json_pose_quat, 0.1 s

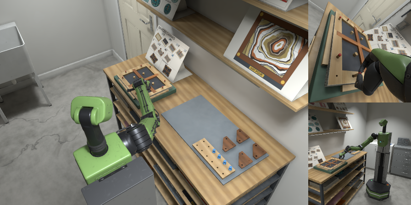R 633 -524 75, -6 -23 -97, 83 -55 8, 0, tips 17 36 106, 19 54 108, 6 45 63, -10 43 56. Base. Camera -574 95 1294, 63 -35 -70, -53 -85 -6
{"arm": {"position": [0.633, -0.524, 0.075], "rotation": [0.088, 0.877, 0.465, -0.080], "gripper": 0.000, "thumb": [0.017, 0.036, 0.106], "index": [0.019, 0.054, 0.108], "middle": [0.006, 0.045, 0.063], "ring": [-0.010, 0.043, 0.056]}, "base": [0.000, 0.000, 0.000]}

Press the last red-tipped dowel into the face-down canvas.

{"arm": {"position": [0.634, -0.524, 0.071], "rotation": [0.089, 0.875, 0.469, -0.079], "thumb": [0.018, 0.043, 0.103], "index": [0.020, 0.047, 0.104]}}
